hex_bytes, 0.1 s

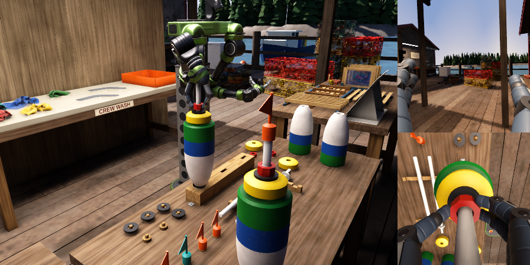R -4 299 1158, -1 100 1, -82 -1 57, 31, tips 0 -24 144, 12 23 146, -12 25 146. L 463 414 2317, 21 -38 90, 98 12 -18, 126, tips 0 75 145, 12 -74 147, -12 -74 147. Base. Camera 726, 0 34 94, 100 1 0

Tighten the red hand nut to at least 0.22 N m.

7FD8068028007FAA5CDE68007F080D80080A80D80081D80A800800800800800800000800800800800800800800800800800800800
